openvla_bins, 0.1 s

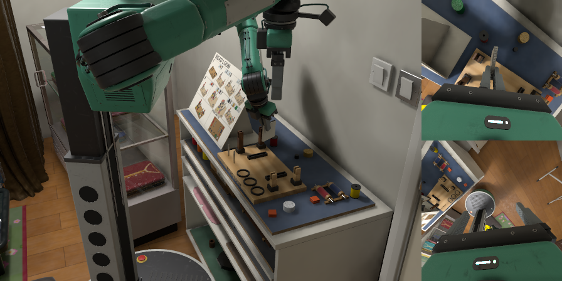R 140 -123 935, 2 87 49, -14 49 -86, 110. L 207 -52 1645, 28 69 67, 70 33 -63, 7. Base. Camera 911, -2 -87 -49

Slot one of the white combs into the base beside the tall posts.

128 128 128 128 128 128 255 121 131 124 130 141 133 1 128 128 128
